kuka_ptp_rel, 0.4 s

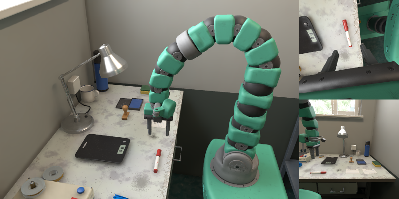R joints 7 -2 5 33 -13 17 -90, 339 -43 172, -1 0 -100, -100 -4 1, 60. Torso joints 230. Camera 215 813 840, 16 -84 -51, -98 -18 0

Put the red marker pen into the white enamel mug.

PTP_REL {A1 0.06, A2 -0.02, A3 0.09, A4 0.04, A5 -0.24, A6 -0.02, A7 0.14}
SET_torso({t1 -24.3})
